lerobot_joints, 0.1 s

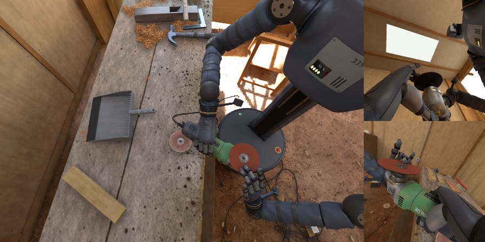R joints 13 35 -29 120 46 -54 12, 469 -76 119, 7 40 -91, 82 50 28, 27, tips 22 25 122, 18 74 124, 3 61 123, -11 65 121, -28 69 109. L joints 46 25 -93 56 32 102 46, 444 44 173, -17 -96 25, -10 -23 -97, 96, tips 14 18 120, 25 -132 109, 6 -85 125, -11 -86 122, -37 -121 88. Torso joints 721. Camera 659 -17 793, -23 -31 -92, -77 63 -1
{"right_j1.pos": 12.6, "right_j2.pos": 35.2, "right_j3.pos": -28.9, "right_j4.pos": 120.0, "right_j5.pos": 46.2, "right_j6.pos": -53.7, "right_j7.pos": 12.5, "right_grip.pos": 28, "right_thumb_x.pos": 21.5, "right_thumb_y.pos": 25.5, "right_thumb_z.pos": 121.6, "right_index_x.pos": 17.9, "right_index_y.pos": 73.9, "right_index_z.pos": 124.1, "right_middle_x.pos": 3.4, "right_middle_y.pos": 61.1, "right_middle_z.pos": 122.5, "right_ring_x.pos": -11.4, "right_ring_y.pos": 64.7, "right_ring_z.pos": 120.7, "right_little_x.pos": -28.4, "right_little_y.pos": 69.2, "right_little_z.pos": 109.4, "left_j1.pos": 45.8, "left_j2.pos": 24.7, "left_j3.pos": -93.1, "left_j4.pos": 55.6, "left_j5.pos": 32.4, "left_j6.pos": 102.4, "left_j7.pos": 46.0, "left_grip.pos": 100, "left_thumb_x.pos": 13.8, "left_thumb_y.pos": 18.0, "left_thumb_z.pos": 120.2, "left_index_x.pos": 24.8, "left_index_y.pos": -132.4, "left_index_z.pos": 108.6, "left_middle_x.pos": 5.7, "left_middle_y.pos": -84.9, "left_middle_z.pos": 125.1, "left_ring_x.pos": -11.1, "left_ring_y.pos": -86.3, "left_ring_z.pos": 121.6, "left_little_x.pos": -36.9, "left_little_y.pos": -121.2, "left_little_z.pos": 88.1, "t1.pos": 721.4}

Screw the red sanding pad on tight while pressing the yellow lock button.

{"right_j1.pos": 14.4, "right_j2.pos": 36.2, "right_j3.pos": -28.8, "right_j4.pos": 119.0, "right_j5.pos": 52.5, "right_j6.pos": -52.2, "right_j7.pos": 9.5, "right_grip.pos": 12, "right_thumb_x.pos": 22.5, "right_thumb_y.pos": 72.0, "right_thumb_z.pos": 97.6, "right_index_x.pos": 20.3, "right_index_y.pos": 42.1, "right_index_z.pos": 114.3, "right_middle_x.pos": 4.9, "right_middle_y.pos": 55.6, "right_middle_z.pos": 119.5, "right_ring_x.pos": -11.4, "right_ring_y.pos": 64.9, "right_ring_z.pos": 120.8, "right_little_x.pos": -27.7, "right_little_y.pos": 67.8, "right_little_z.pos": 109.2, "left_j1.pos": 48.4, "left_j2.pos": 17.5, "left_j3.pos": -95.4, "left_j4.pos": 43.5, "left_j5.pos": 30.9, "left_j6.pos": 111.3, "left_j7.pos": 58.0, "left_grip.pos": 100, "left_thumb_x.pos": 7.8, "left_thumb_y.pos": 7.1, "left_thumb_z.pos": 122.2, "left_index_x.pos": 24.9, "left_index_y.pos": -132.4, "left_index_z.pos": 108.7, "left_middle_x.pos": 6.0, "left_middle_y.pos": -68.9, "left_middle_z.pos": 121.6, "left_ring_x.pos": -9.1, "left_ring_y.pos": -70.6, "left_ring_z.pos": 119.8, "left_little_x.pos": -36.8, "left_little_y.pos": -121.8, "left_little_z.pos": 87.8, "t1.pos": 721.6}
